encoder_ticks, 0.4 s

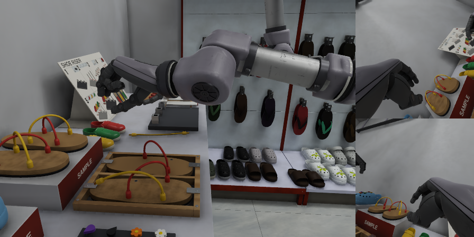R joints -17 -4 104 103 -31 -84, 450 -57 172, 64 60 -48, 60 -1 80, 11, tips 15 28 124, 22 64 125, 5 44 74, -11 40 66, -27 37 60. L joints -20 23 124 57 -23 -50, 470 250 249, 72 -17 -68, -53 50 -69, 27, tips 15 -26 124, 22 -68 125, 5 -68 125, -11 -40 66, -27 -37 60. Torso joints 619. Base. Camera 333 758 390, 0 -94 -34, -100 0 0
1850,2006,3234,3220,1698,1087,11,15,28,124,22,64,125,5,44,74,-11,40,66,-27,37,60,1820,2309,3461,2695,1788,1480,27,15,-26,124,22,-68,125,5,-68,125,-11,-40,66,-27,-37,60,619,0,0,2048

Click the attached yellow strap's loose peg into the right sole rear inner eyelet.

1821,2043,3159,3562,1648,758,11,15,28,124,21,64,125,5,44,74,-12,41,65,-27,37,59,1911,2418,3239,3300,1677,838,27,15,-25,125,22,-69,125,5,-69,125,-12,-40,65,-27,-38,59,619,0,0,2048
